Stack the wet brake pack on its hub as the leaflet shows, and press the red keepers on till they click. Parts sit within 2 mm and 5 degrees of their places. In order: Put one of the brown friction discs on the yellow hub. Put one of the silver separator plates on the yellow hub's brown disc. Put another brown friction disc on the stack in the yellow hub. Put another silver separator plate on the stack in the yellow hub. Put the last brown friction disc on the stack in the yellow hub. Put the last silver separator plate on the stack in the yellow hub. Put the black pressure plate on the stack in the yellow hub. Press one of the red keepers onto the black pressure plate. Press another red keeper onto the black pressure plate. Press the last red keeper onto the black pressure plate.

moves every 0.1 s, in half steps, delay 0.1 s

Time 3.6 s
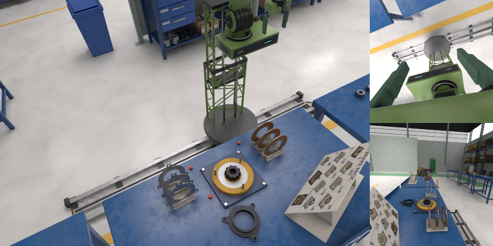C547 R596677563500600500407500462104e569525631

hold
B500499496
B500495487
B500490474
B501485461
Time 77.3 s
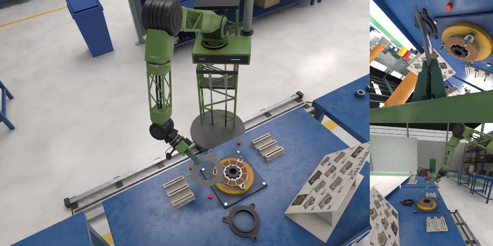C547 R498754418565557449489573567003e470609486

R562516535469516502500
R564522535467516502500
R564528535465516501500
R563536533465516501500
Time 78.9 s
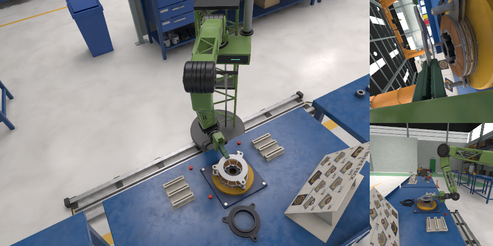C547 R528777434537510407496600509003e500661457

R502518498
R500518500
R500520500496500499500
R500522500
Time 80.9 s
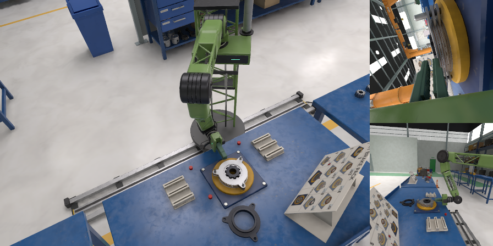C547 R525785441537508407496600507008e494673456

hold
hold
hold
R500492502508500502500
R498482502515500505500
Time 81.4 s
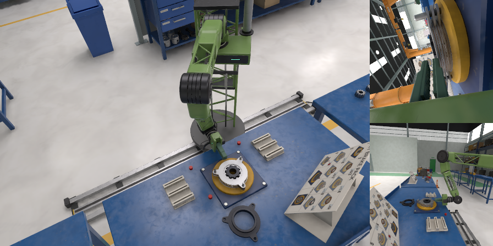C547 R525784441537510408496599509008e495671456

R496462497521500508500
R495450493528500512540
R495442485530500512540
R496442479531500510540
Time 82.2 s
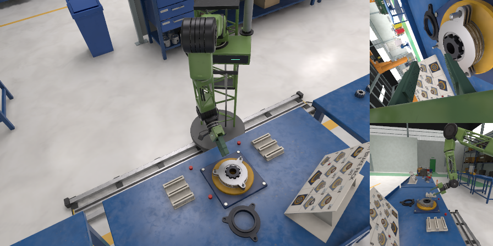C547 R524763431532551420482586548052e503616473

R507470436536502513500
R510482429536502515500
R513494425536500515500
R514508421536500513500
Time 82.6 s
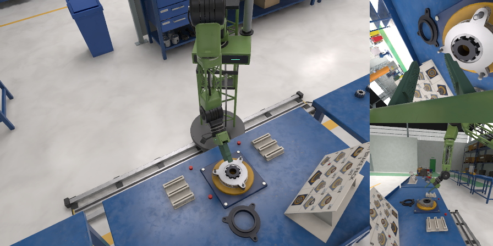C547 R526759416525572436475569568052e513601481

R516516422534502513500
R513518433526502511500
R512518449519500508500
R507516463515500505500
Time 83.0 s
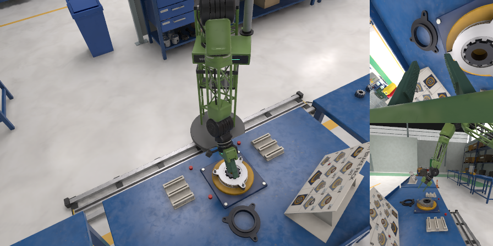C547 R529763402519585452471552580052e519603480

R506516471511500504500
R507514475509500504500
R506512479507502504500
R504510480507502504500
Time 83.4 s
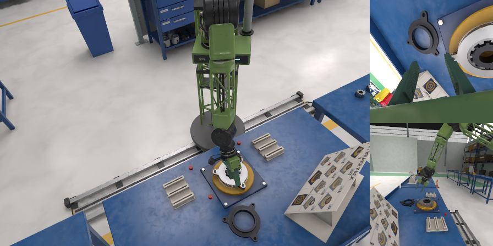C547 R531766396516589458469545584052e522607477

R504512480505500503500
R504512482506500501500
R505510485506500501500
R505508485505500503500
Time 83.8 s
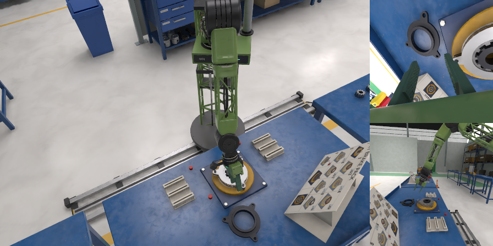C547 R532768393515591462469540586052e523611475

R504510482505500503500
R504514480508500502500
R504516480508500502500
R506518479507500504500
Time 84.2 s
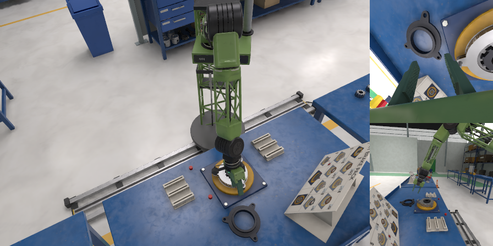C547 R532771389513594467468535588052e524615472

R509522475509500504500
R508526469511502504500
R510538459515502507500
R514552448521500508500
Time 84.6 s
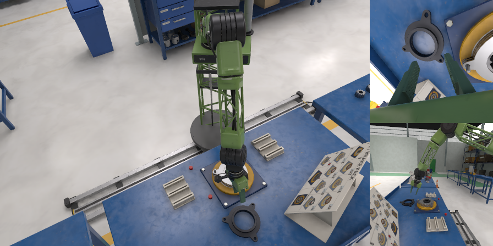C547 R534777382510596475468526591052e527624468

R518566442525500509500
R515574444526502511500
R513566456524502511500
R507550475519500508500
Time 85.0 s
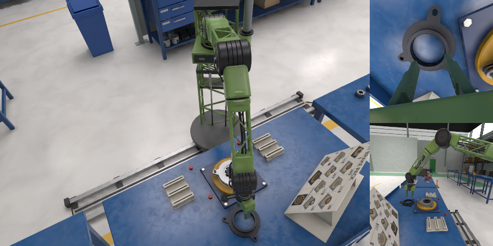C547 R538791371502600495467506594052e532649459

R502528490511500504500
hold
hold
R500500500500500500500
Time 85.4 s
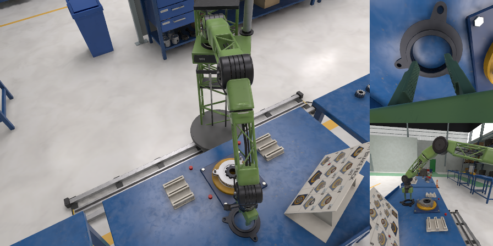C547 R538795369500600500467500594052e533656457

hold
hold
R498516500
R498530500
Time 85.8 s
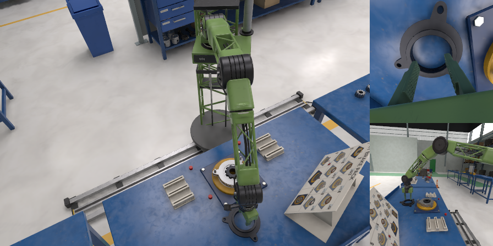C547 R538796369500600500467500594052e533657456

R498538500500500502500
R500532500500500502530
R500520500
R500512500
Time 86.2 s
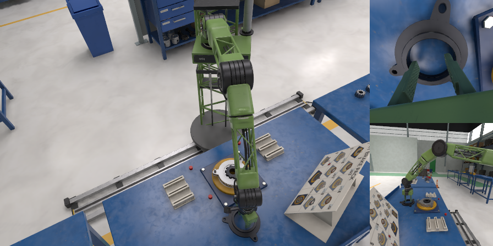C547 R538802369500600500467500594060e533662455

hold
hold
hold
hold
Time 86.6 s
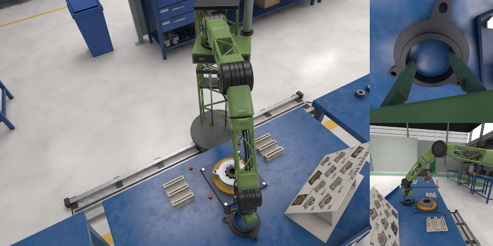C547 R538803369500600500467500594069e533663455

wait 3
R499480504
R498456508
R498422520498498500500
R495400534
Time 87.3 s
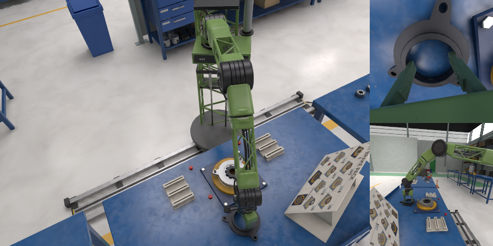C547 R537799371500600500467500594069e533655457

R493398554500498500500
R491404567
R490412580500498498500
R489422587
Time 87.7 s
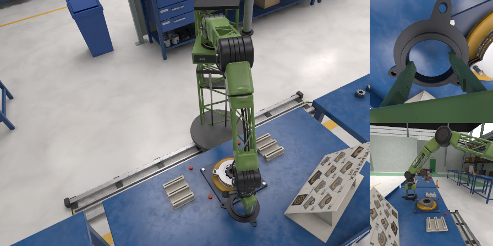C547 R536780383500600500465500594069e532630465

R489440598
R488456604502498500500
R486476609
R486496609
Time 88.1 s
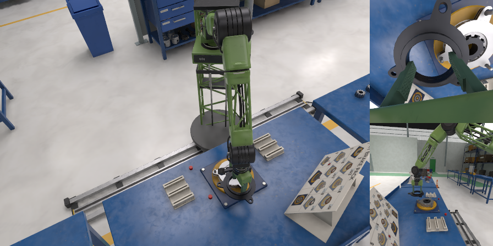C547 R533770404500600499464501593069e530612474

R490520600502498500500
R491536586
R495538558
R496530532
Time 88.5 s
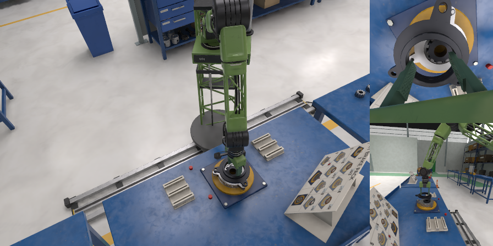C547 R531776424500600500463500593069e529610475

R500512512
hold
hold
R500494500
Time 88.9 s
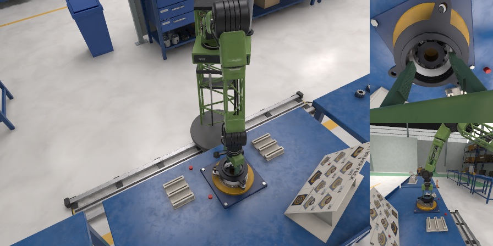C547 R531780426500600500463500593069e529611474

R500494500
hold
hold
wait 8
R500500500
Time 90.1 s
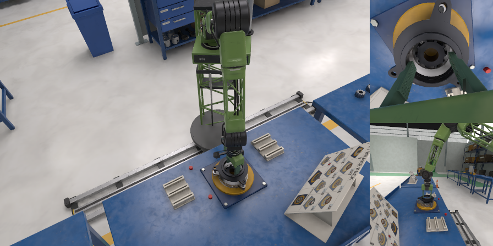C547 R531780426500600500463500593069e529612474

R500510498
R500516498
R500516500
R500514502
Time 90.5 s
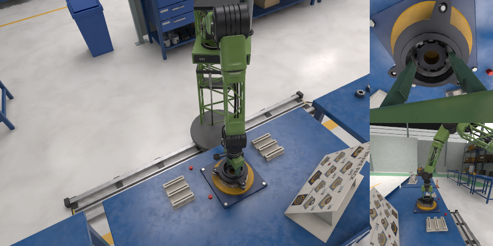C547 R531785426500600500463500593069e529615472

R500512500
R500504500
hold
hold
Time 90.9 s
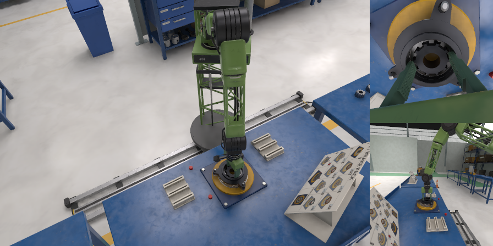C547 R531787426500600500463500593069e530618471

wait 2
R500492500500500502490
R500492500500500502490
R500494500500500500490
hold
